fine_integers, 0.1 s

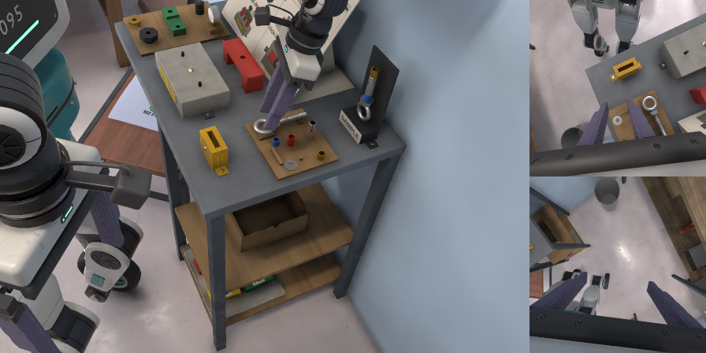R 376 -285 334, 0 0 -100, 0 -100 0, 128. L 459 227 145, -26 -16 -95, -41 91 -4, 40. Base. Camera 599 -476 831, -12 62 -77, 96 26 6
37622,-28461,33388,-31404,3,-16,12800,45880,22715,14477,5868,-27874,1530,4005,0,0,0

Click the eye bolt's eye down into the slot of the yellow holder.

37634,-28469,33374,-31415,3,-5,12800,46259,26708,11456,7107,-27025,1726,4005,-16,-8,1
